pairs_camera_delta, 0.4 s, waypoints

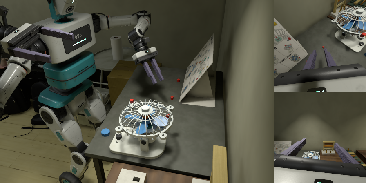R -253 -144 750, 95 24 -19, -30 64 -70, 128. L 105 -58 1186, 44 90 -4, -79 37 -50, 36. Base. Camera 773, -6 -84 -54

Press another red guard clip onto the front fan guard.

R: position x=+0 y=+0 z=+1 rotation rx=+0.0 ry=+0.0 rz=+0.1 | L: position x=+70 y=+33 z=+126 rotation rx=+1.2 ry=-4.2 rz=-1.9
